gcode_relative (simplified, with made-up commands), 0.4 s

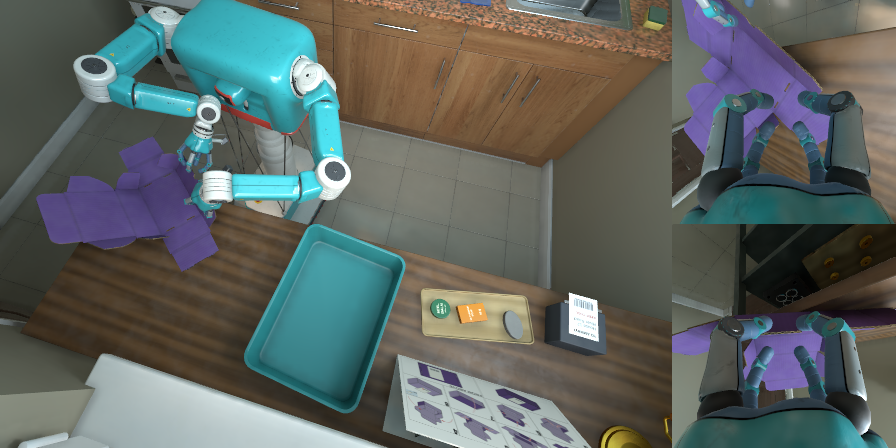R 384 -39 65, 60 -22 -77, 78 36 51, 39, tips 0 -26 123, 27 0 123, 0 27 123, -27 0 123. L 500 121 142, -2 -58 -82, -72 58 -39, 40, tips 0 29 122, 24 0 122, 0 -24 122, -24 0 122. Base. Camera 746 671 991, -38 -18 -91, -44 90 1

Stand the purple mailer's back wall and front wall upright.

T1 G91 G1 X19.2 Y-11.2 Z-24.3 A-1.3 B-1.9 C0.0 S39.3
T2 G91 G1 X0.0 Y0.0 Z0.0 A0.0 B0.0 C0.0 S46.4
